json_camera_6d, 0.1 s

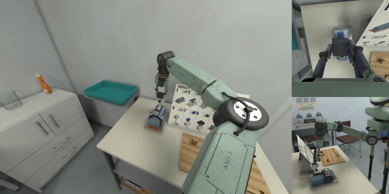R 102 -21 666, 1 69 72, 91 30 -29, 43. Base. Camera 1360, 0 -85 -53
{"arm": {"position": [0.102, -0.021, 0.666], "rotation": [0.416, -0.659, 0.627, 0.910, 0.297, -0.291], "gripper": 0.043}, "base": [0.000, 0.000, 0.000]}

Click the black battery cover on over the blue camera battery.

{"arm": {"position": [0.103, -0.021, 0.667], "rotation": [0.415, -0.659, 0.628, 0.910, 0.296, -0.290], "gripper": 0.034}, "base": [0.000, 0.000, 0.000]}
